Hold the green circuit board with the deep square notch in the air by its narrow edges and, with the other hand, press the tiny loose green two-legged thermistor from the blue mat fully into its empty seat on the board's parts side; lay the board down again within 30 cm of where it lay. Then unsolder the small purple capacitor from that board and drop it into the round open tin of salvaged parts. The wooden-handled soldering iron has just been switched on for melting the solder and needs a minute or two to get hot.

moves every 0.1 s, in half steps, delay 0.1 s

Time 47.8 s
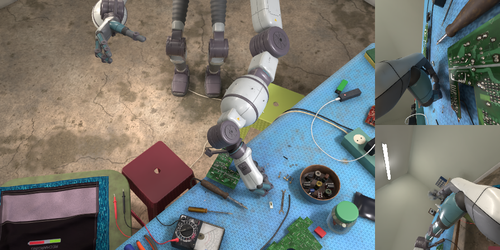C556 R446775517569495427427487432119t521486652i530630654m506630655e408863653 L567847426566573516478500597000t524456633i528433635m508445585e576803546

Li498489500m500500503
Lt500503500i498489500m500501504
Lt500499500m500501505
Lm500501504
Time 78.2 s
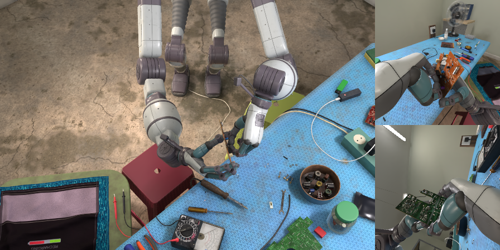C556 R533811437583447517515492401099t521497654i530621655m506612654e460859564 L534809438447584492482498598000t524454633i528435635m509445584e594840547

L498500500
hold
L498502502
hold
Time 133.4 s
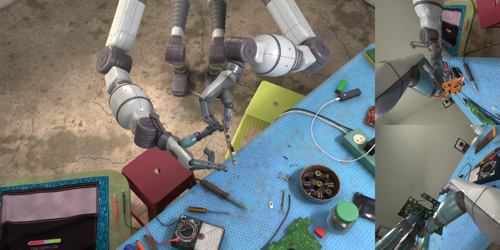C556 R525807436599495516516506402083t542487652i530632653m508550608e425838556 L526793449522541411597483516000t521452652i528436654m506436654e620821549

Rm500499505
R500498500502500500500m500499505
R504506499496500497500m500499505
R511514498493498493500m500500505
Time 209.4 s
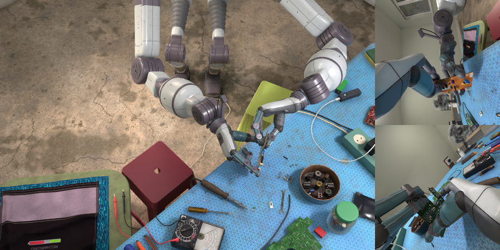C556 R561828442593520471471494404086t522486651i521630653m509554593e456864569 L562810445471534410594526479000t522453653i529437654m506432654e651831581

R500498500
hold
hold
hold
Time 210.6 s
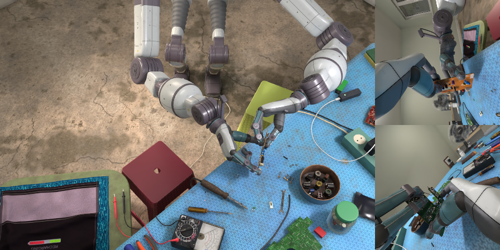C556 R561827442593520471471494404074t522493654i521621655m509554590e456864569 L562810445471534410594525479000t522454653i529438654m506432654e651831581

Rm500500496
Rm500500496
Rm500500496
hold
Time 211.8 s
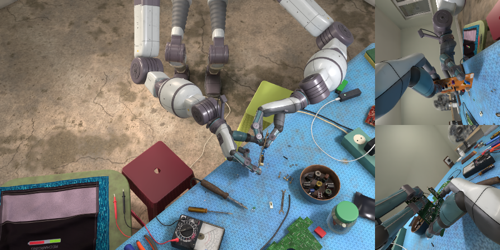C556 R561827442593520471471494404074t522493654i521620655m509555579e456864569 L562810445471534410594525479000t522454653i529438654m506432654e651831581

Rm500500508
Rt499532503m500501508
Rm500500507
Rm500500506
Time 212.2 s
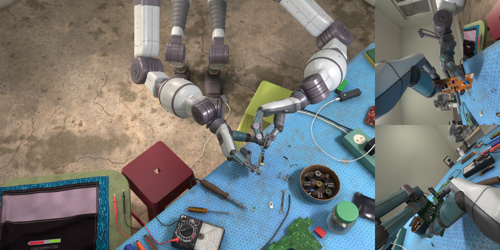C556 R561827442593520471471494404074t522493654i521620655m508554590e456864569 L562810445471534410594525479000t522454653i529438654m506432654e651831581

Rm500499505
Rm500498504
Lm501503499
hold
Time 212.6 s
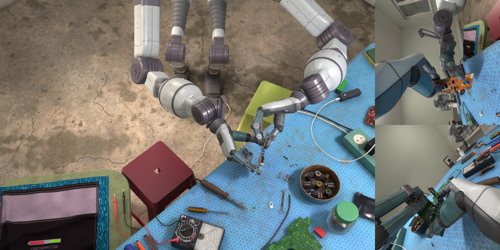C556 R561827442593520471471494404073t522493654i521620655m508553597e456864569 L562810445471534410594525479000t522454653i529438654m506432654e651831581

hold
Rm500498504
hold
Rm500498504
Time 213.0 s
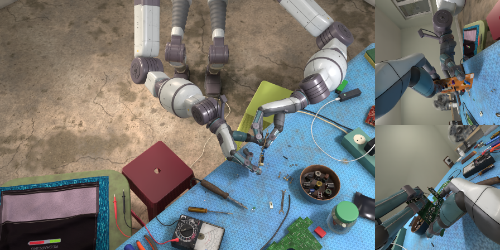C556 R561827442593520471471494404072t522493654i521620655m508551599e456864569 L562810445471533410594525479000t522454653i529437654m506431654e651831581

Rm500499505
Rm500499505
Rm500499505
Rm500499504
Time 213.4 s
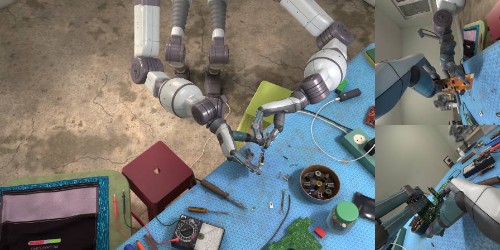C556 R561827442593520471471494404071t522493654i521620655m508549606e456864569 L562810445471533410594526479000t522454653i529437654m506431654e651831581

hold
hold
Rm500499505
hold
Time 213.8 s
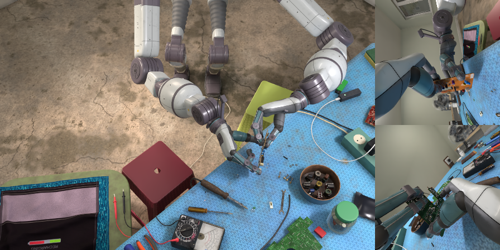C556 R561827442593520471471494404071t522493654i521620655m508548609e456864569 L562810445471533410594526479000t522454653i529437654m506431654e651831581

Rm500499505
Rm500499505
Rm500500505
Rm500500505
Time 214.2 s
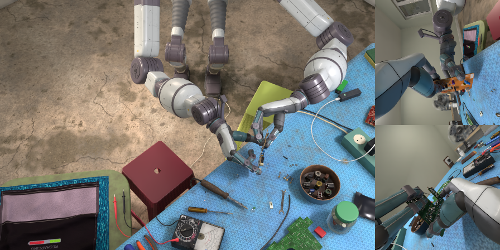C556 R561827442593520471471494404070t522493654i521620655m508547617e456864569 L562810445471533410594525479000t522454653i529437654m506431654e651831581

hold
hold
hold
Rm500500505
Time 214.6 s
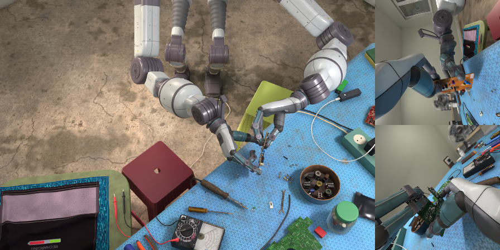C556 R561827442593520471471494404070t522493654i521620655m508547621e456864569 L562810445471533410594525479000t522454653i529437654m506431654e651831581

hold
Rm500501505
Rm500501505
Rm500501505
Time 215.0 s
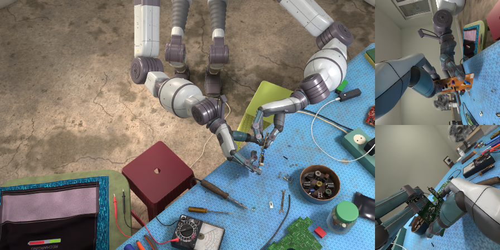C556 R561827442593520471471494404070t522493654i521620655m508548627e456864569 L562810445471533410594525479000t522454653i529437654m506431654e651831581

Rm499501505
hold
hold
hold
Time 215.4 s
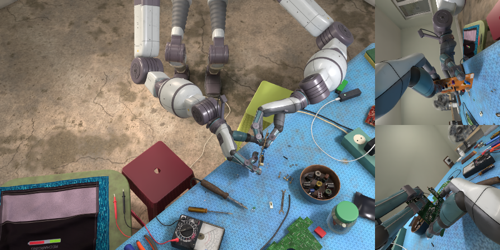C556 R561827442593520471471494404071t522493654i521620655m507549632e456864569 L562810445471533410594525479000t522454653i529437654m506431654e651831581

Rm500503506 Lt504485495i500511495
hold
hold
hold
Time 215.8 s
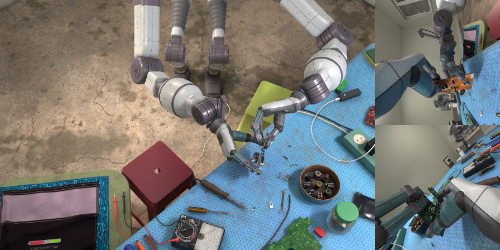C556 R561827442593520471471494404072t522493654i521620655m507551638e456864569 L562810445471533410594526479000t522454653i530438654m506432654e651831581

hold
hold
hold
hold
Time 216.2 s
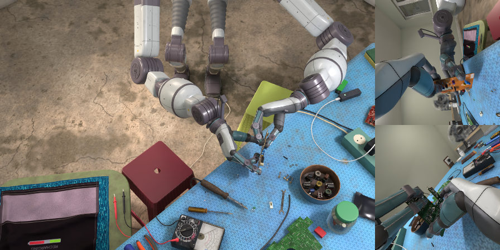C556 R561827442593520471471494404072t522493654i522620655m507551638e456864569 L562810445471533410594526479000t522454653i530438654m506432654e651831581

hold
Lt503488497i499508497m499502499
Lt503491497i499507497
Lt503492498i499506498m500501500
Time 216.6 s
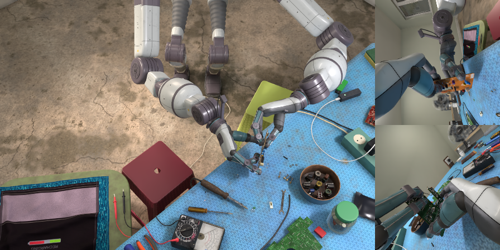C556 R561827442593520471471494404072t522494654i522620655m507551638e456864569 L562810445471533410594525479000t522454653i530437654m506431654e651831581

Lt503494498i499505498
Lm500501500
Lt502495499
Lt502495499i500504499
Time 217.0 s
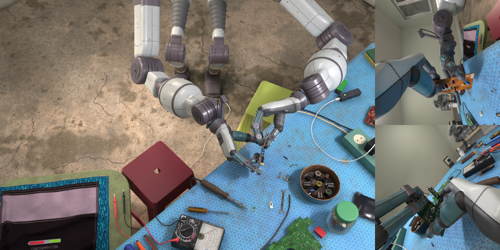C556 R561827442593520471471494404072t521494654i522620655m507551638e456864569 L562810445471533410594525479000t522454653i529437654m506431654e651831581

hold
Lt502496499m500501500
hold
Lt501497499i500503499
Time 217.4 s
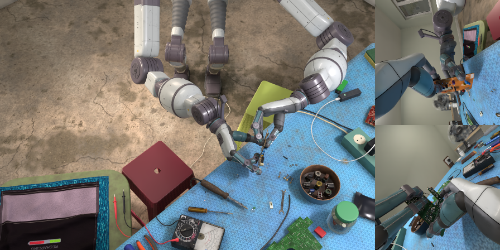C556 R561827442593520471471494404072t521494654i522620655m507551638e456864569 L562810445471534410594526479000t522455653i530437654m506431655e651831581

Lt500499500i500501500m500500499
Lt500501500i500499500m500499500
hold
Lt500501500i500499500m500499500
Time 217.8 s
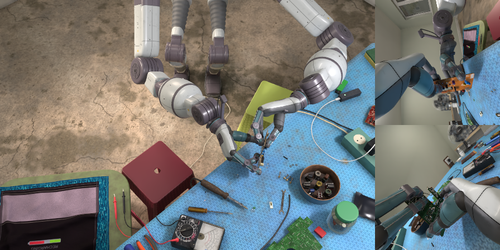C556 R561827442593520471471494404072t521494654i522620655m507551638e456864569 L562810445471534410594526479002t522456653i530436655m506430655e651831581

Lt500501500i500498500m500498500
Lt500503500i500496500m500496500
Lt500506500i500493500m500496500
Lt499506500i500491500
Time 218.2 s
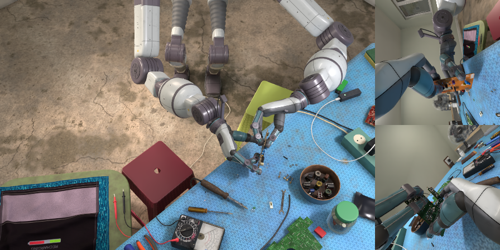C556 R561827442593520471471494404072t521494654i522620655m507551638e456864569 L562810445471534410594526479009t523458653i530432655m505426655e651831581

Lt499505500
Lt498503500
Li500499500
hold
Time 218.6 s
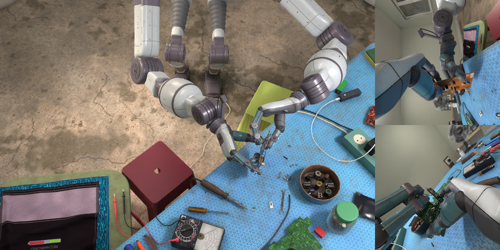C556 R561827442593520471471494404072t520493654i522620655m507551638e456864569 L562810445471534410594526479016t522462653i530426655m505425655e651831581

Lt500499500
Lt500497500
Lt500496500
Lt500497500
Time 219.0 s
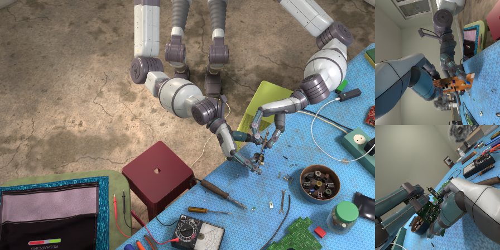C556 R561827442593520471471494404072t520493654i522620655m507551638e456864569 L562810445471534410594526479015t521461653i530426654m505425655e651831581

hold
hold
hold
Lt500504500i500496500m500496500
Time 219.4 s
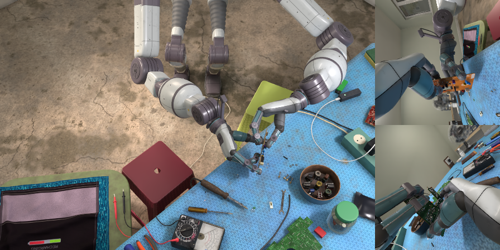C556 R561827442593520471471494404072t520493654i522620655m507551638e456864569 L562810445471534410594526479013t521459653i530426654m505425655e651831581

Lt500507500i500492500m500492500
Lt500509500i500490500m500490500
hold
hold
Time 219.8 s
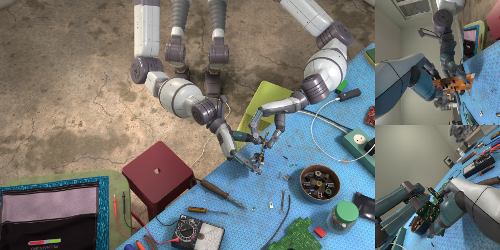C556 R561827442593520471471494404072t520493654i522620655m507551638e456864569 L562810445471534410594526479029t521467653i530417654m505417654e651831581

hold
hold
hold
L502500502
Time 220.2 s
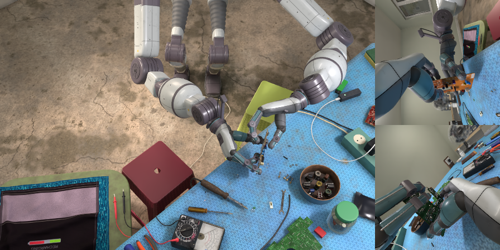C556 R561827442593520471471494404072t520493654i522620655m507551638e456864569 L562810445471534410594526479033t521468653i530415654m505415655e651831581

L503498509
L504496513
L505496517
L508494526
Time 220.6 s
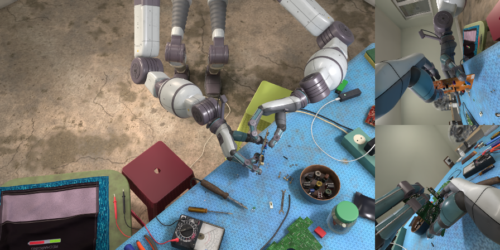C556 R561827442593520471471494404072t520493654i522620655m507551638e456864569 L563809448471534410594525479033t521468653i530415654m505415655e653830583

L508492534
L511488541
L512488547e534480537
R498496498 L514486549500498500500
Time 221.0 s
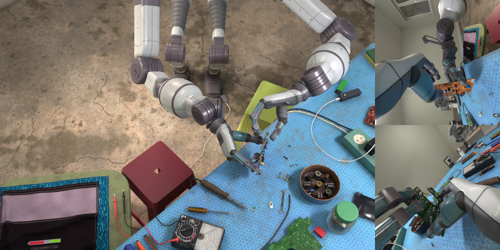C556 R561827442593520471471494404072t520493654i522620655m507551638e456864569 L565808455471534410594526479033t521468653i530415654m505415655e659828589

R495492495 L514484549502494498500
R487486492498502500500 L509484540505490497500
R482482489 L507484530507486497500
R476476486 L504486521509486497500
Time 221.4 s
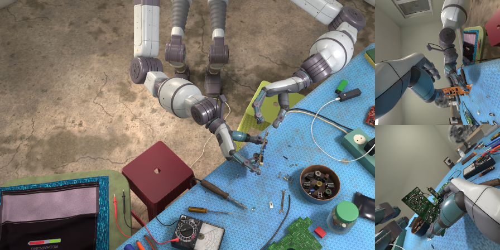C556 R560825440593520470471493405072t520493654i522620655m507551638e455863568 L567804464477536410596524485033t521468653i530415654m505415655e667819597

R471470481500504502500 L503488515509486497500e519454507
R466470476 L502488513507484497500
R462474473498504502500 L501486514507484497500
R457480470498506500500 L502488511507486497500
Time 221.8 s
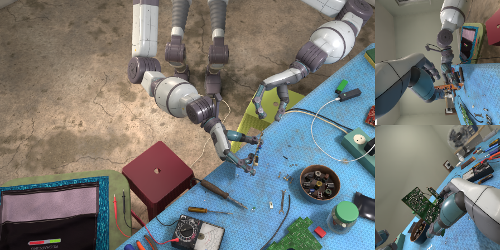C556 R553819436592521468469492405072t520493654i522620655m507551638e451859565 L568802468488541410597523497033t521468653i530415654m505415655e670812598

R459486470498506500500 L503490505507486497500
R457488470498504500500 L504494501507484497500
R455492470498504502500 L505496495507484497500
R455496470498506502500 L506498489507484497500
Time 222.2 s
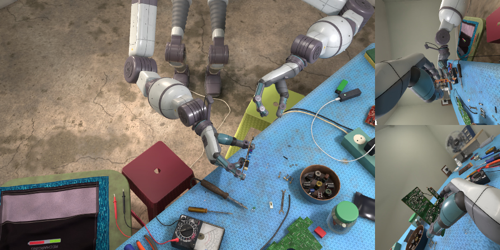C556 R544816429591520465466491407072t520493654i522620655m507551638e448856563 L569800469498546411597521509033t521468653i530415654m505415655e669812596

R457496470498506500500e479486492 L509502483507484497500e487502479
R457498470498506500500 L509504481507484497500
R455496470498506502500 L508504479507486497500
R457498470 L508504479507486497500
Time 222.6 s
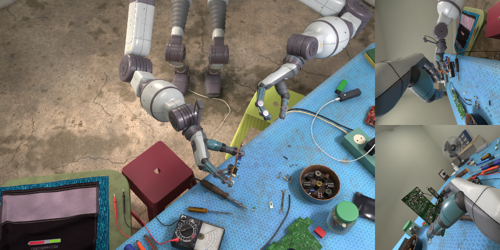C556 R535816422590520460462489408072t520493654i522620655m507551638e443853561 L571801465509550414596518521033t521468653i530415654m505415655e666813591

R457498470500504500500 L510504477507484497500
R455498470498506500500 L510504479507484495500
R455498470498506502500 L508504479507484495500
R455498470498506502500 L508504479507484497500
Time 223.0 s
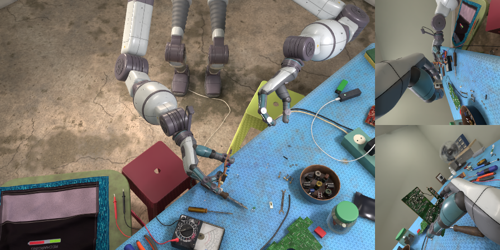C556 R525815416588520457459488410072t520493654i522620655m507551638e440849559 L574802461520554418594515532033t521468653i530415654m505415655e662815586

R457498468498506500500 L508504477507484497500
R457496468498506500500 L510504479507486497500
R455496470498506502500e480476488 L510504479507486497500
R454498471498506502500e479476490 L508504479507484497500
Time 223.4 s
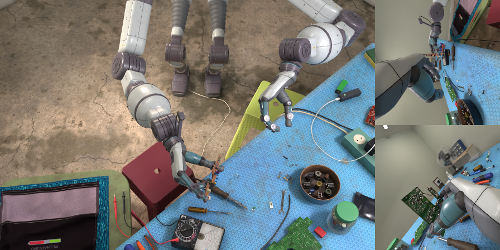C556 R516815409586520454456486411072t520493654i522620655m507551638e437845557 L576804456529558424590511543033t521468653i530415654m505415655e658816580

R455498470e484478489 L508504477507484497500
R457498470500504500500e488478490 L508506477507484497500
R457498470500506500500e490478490 L510506477507484497500
R460494473498506500500 L508502479507486497500
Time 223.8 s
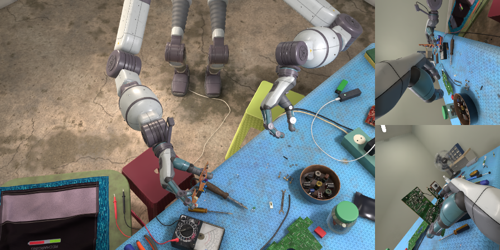C556 R505814401585520450452485413072t520493654i522620655m507551638e433840555 L579805451540562432583506555033t521468653i530415654m505415655e653816574

R466498476498506502500 L510502479507486495500
R473500479 L508504477507484495500
R478498484 L508506477507484497500
R483500491500502500500 L507504483504488499500
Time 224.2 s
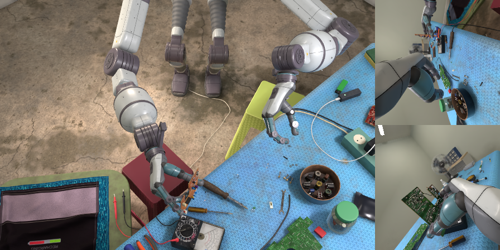C556 R499814397583520448450484415072t520493654i522620655m507551638e432836553 L581806447548564439578502563033t521468653i530415654m505415655e647815568

hold
hold
R500498500
R500500500
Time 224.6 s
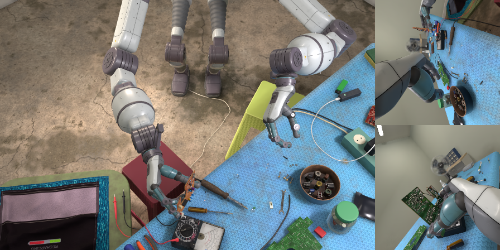C556 R498814396583520447450484415072t520493654i522620655m507551638e432836553 L582806446550564442576501566033t521468653i530415654m505415655e646815567

Lt501502501i500498501m500501500
Lt500511502i498487503m501511493
Lt500526502i495471502m502526473
Lt500535500i494467499m502528454
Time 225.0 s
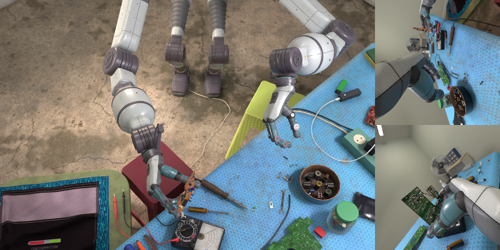C556 R498814396583520447450484415072t520493654i522620655m507551638e432836553 L582806446550564442576501565041t521475655i529406657m507422650e646815567

Lt500533497i497471496m499517453
Li497481495m501505472
Li496492497m501502488
Lt501503499m501500493
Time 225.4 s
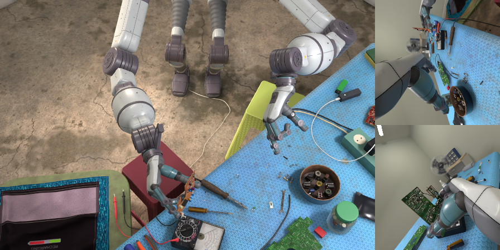C556 R498814396583520447450484415072t520493654i522620655m507551638e432836553 L582806446550564442576501565083t521512652i525372653m508445599e646815567

hold
hold
Lt500501500
L497502495503494505500t500492501i500510502
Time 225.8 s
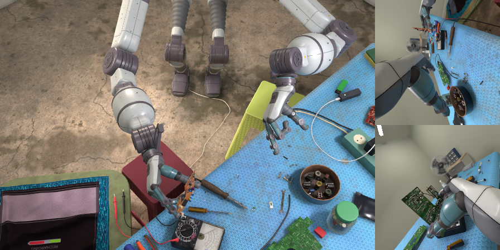C556 R498814396583520447450484415072t520493654i522620655m507551638e432836553 L582806446550564442576501565085t522513652i521371653m509445593e646815567

L491506484505484515500t500488501i500514502
L486508477508476522500t500488501i500515501
L486508477508474524500t500490501i500511500
L486508477508474526500i500510500
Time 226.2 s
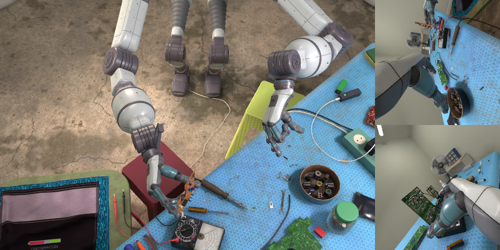C556 R498814396583520447450484415072t520493654i522620655m507551638e432836553 L580808443548573451566506575066t522502653i521387654m509445593e640817561

L488508477508474526500i500510496
R500500500 L488508477508474524500t500499498i501511490
L488508477508474524500t500496499i502510485
L486508477508474524500t500492499i503509485e464500475
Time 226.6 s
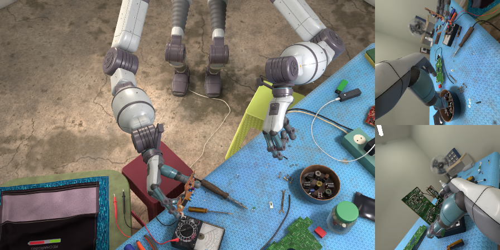C556 R498814396583520447450484415072t520493654i522620655m507551638e432836553 L577810438541584465549511586053t522497654i522402647m509445593e631819556

L488508477508474526500t500492499i503508491e466498476
L488508477508474526500t500491493i501509496
L488510477508474524500t502489485
L490510476508474524500t502488482i500505500
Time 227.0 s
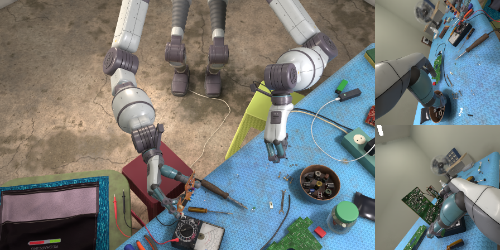C556 R498814396583520447450484415072t520493654i522620655m507551638e432836553 L574813434530593478529513595036t522485649i525413635m509445593e623819551

L490510478508474524500t501490487i500505500
L490510478508474524500t500490494
L490510478508474524500t500491498i500502500
L490510478506474525500
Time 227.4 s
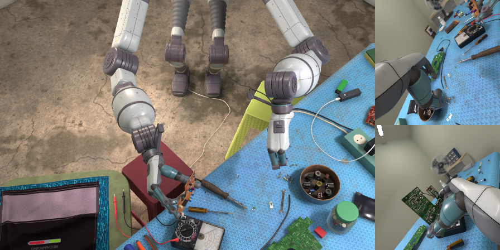C556 R498814396583520447450484415072t520493654i522620655m507551638e432836553 L571815429515598489508509599019t524471634i526419635m509445593e615819547

L490512478504472523500
L489514480504472523500
L485514479502472523500t500499500
L487516479498470520500
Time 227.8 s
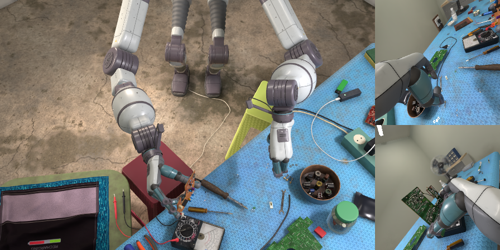C556 R498814396583520447450484415072t520493654i522620655m507551638e432836553 L567818424496600495484504599014t524466633i526419635m509445593e609820544

L487518479497468518500t500498500
L485520481493468517500t500501499i500502499m500500499
L485522483491468515500t501500500i500501500m500501500
L485524483492466513500i500500501e482520501
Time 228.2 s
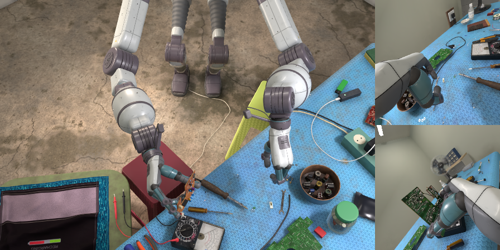C556 R498814396583520447450484415072t520493654i522620655m507551638e432836553 L564822420485598490463504593013t524466633i526419635m509445592e603825544

L485522483490466512500t500499501i500499501m500500501
L483522483488466512500
L480524484488466512500
L482524485490466510500
